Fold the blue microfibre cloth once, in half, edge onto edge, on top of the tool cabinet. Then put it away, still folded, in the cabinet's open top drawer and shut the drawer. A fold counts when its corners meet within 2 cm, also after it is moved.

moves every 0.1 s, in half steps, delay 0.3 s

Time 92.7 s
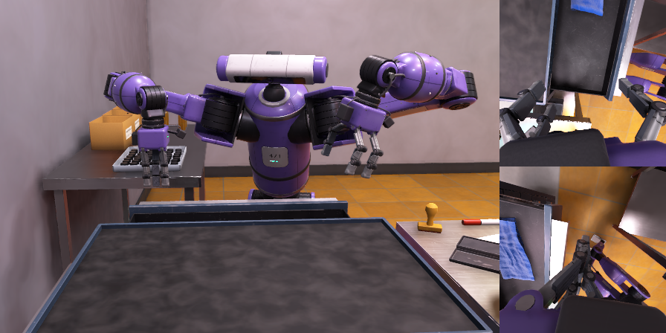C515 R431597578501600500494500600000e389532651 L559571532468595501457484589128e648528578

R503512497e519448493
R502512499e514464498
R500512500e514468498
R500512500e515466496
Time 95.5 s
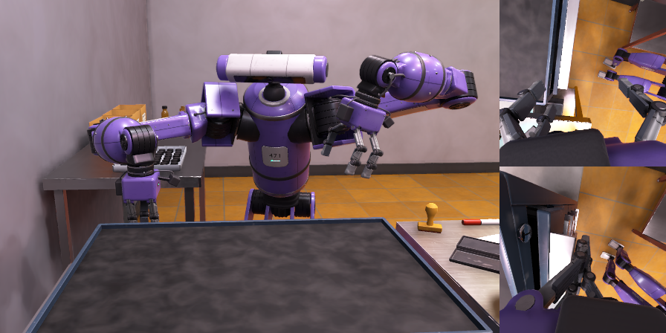C515 R436614517500600500493500600000e393567588 L559571532468595501457484589128e648528578

R501498496
R501494512500500500510
R498482530500500500508
R497466542500500500522
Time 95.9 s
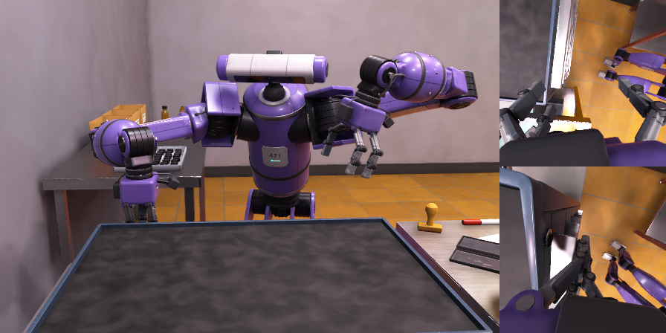C515 R436614513500600500493500600000e395568585 L559571532468595501457484589128e648528578

R496446547
R496426545500500500540e482444532
R497412542500500500540e485432529
R497406542502500499540e490434525
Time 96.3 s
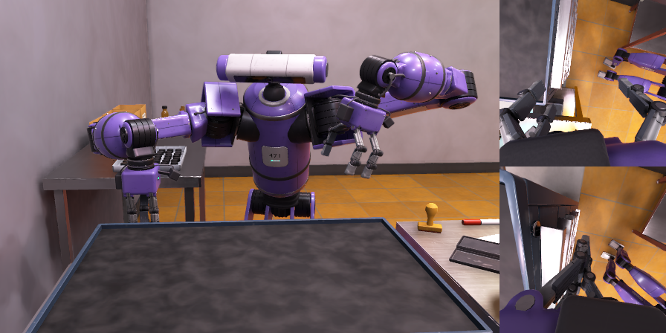C515 R436607521500600500493500600000e392563590 L559571532468595501457484589128e648528578

R496408540502500499528e492446523
R497412536502500499514e496444524
R498434530e498452521
R499454519
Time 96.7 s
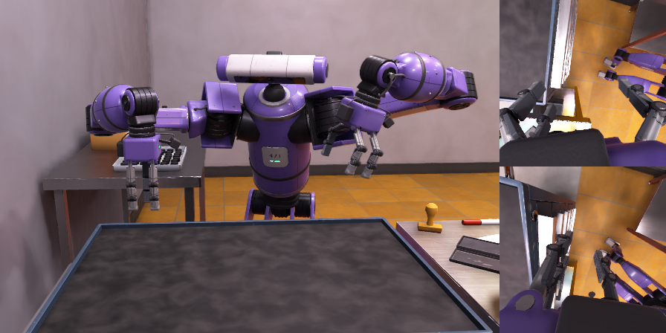C515 R435587530499600499493501600058e389549597 L559571532468595501457484589128e648528578

R499476511
R499490502
hold
R500500500
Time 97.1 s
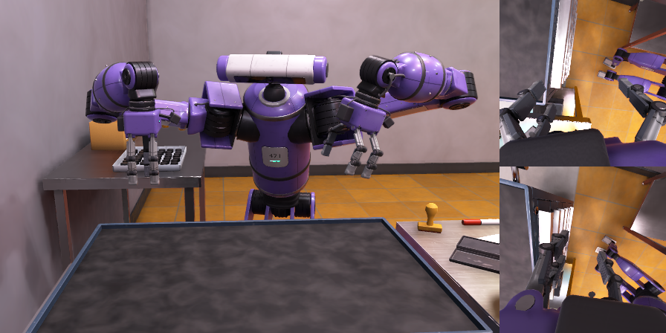C515 R435577535500600500493500600064e389542600 L559571532468595501457484589128e648528578

hold
hold
hold
hold
